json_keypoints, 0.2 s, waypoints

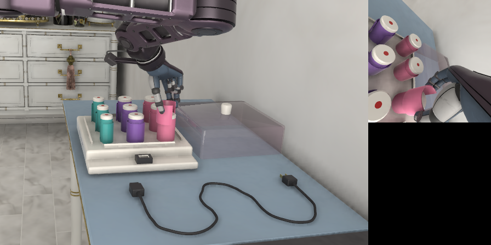R 501 -221 122, 2 -27 -96, 100 3 1, 42, tips 13 11 104, 20 65 106, 5 65 105, -8 34 48, -18 34 43. Base. Camera -449 -709 418, 87 40 -30, 44 -90 7
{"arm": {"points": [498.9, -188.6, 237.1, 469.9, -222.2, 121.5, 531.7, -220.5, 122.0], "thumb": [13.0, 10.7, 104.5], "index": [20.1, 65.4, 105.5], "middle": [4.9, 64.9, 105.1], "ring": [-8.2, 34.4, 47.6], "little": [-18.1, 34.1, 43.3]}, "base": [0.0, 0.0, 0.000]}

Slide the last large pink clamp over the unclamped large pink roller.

{"arm": {"points": [498.9, -188.3, 200.6, 477.4, -221.9, 85.1, 524.4, -220.6, 85.5], "thumb": [14.5, 29.4, 101.5], "index": [19.0, 54.9, 104.1], "middle": [4.8, 55.6, 103.0], "ring": [-8.3, 34.5, 47.3], "little": [-17.8, 34.2, 43.3]}, "base": [0.0, -0.1, 0.000]}
